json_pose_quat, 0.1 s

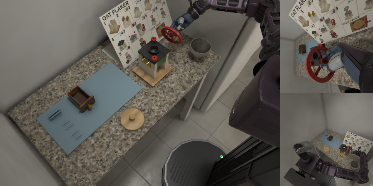R 475 -306 221, 3 98 -21, 67 -18 -72, 16, tips 13 25 105, 19 53 105, 4 53 105, -9 36 47, -18 35 43. Base. Camera 243 449 1001, 24 -44 -87, -88 -48 0
{"arm": {"position": [0.475, -0.306, 0.221], "rotation": [0.581, -0.731, -0.270, -0.235], "gripper": 0.016, "thumb": [0.013, 0.025, 0.105], "index": [0.019, 0.053, 0.105], "middle": [0.004, 0.053, 0.105], "ring": [-0.009, 0.036, 0.047], "little": [-0.018, 0.035, 0.043]}, "base": [0.000, 0.000, 0.000]}

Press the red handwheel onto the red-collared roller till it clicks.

{"arm": {"position": [0.479, -0.318, 0.184], "rotation": [0.615, -0.714, -0.213, -0.260], "gripper": 0.001, "thumb": [0.015, 0.044, 0.098], "index": [0.018, 0.041, 0.101], "middle": [0.004, 0.043, 0.101], "ring": [-0.009, 0.036, 0.046]}}
